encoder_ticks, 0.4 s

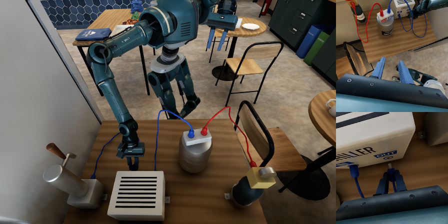R joints 54 93 -103 81 -113 25 -116, 296 -692 797, 26 -34 -90, -78 -63 1, 18. L joints 133 2 -106 95 -46 48 -2, 353 -167 1180, 6 -48 -88, -99 -13 0, 36. Torso joints 434. Base. Camera 618 -795 1487, -44 50 -74, 78 63 -4
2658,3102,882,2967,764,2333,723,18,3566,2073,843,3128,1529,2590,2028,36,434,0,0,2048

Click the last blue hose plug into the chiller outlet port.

2657,3079,887,2912,820,2318,662,0,3566,2074,843,3129,1529,2590,2028,36,434,0,0,2048
